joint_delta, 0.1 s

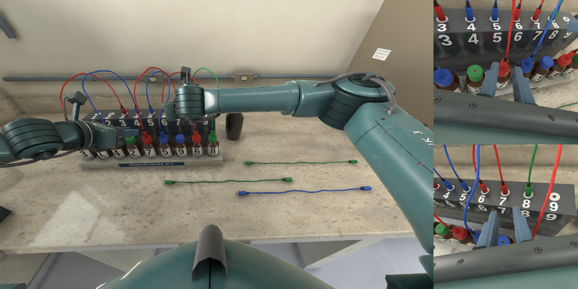R joints 98 9 -95 95 -139 67 78, 566 103 218, 80 30 -53, 36 -93 2, 23. L joints 106 81 -109 129 -130 36 46, 501 264 186, 80 -31 -51, -37 -93 -2, 23. Torso joints 437. Base. Camera 113 -3 462, 75 -2 -66, -3 -100 0

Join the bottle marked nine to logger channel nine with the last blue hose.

R521555514639537570507500 L534515514515599547406500 B500500500
